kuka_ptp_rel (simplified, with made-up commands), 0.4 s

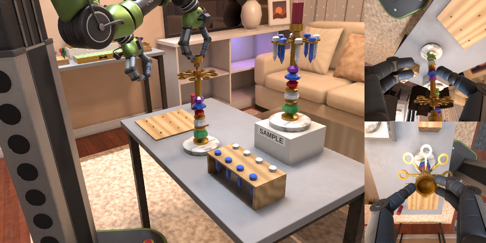R joints -52 10 102 -13 -75 -166, 408 148 350, 1 -6 -100, -81 -58 3, 33, tips 0 -26 145, 12 25 146, -12 25 146. L joints -62 -47 129 -42 -94 -44, 219 181 268, 31 -14 -94, 42 91 0, 36, tips 0 27 129, 12 -26 131, -12 -26 131. Torso joints 828. Base. Camera 379 -888 538, -3 92 -39, 100 1 -7

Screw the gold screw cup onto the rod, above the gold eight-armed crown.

R: PTP_REL {A1 0.01, A2 -0.29, A3 -0.87, A4 -0.15, A5 1.08, A6 0.24}
R: GRIP(18.1)
L: PTP_REL {A1 0.08, A2 0.01, A3 0.00, A4 -0.01, A5 0.05, A6 -0.07}
L: GRIP(36.5)
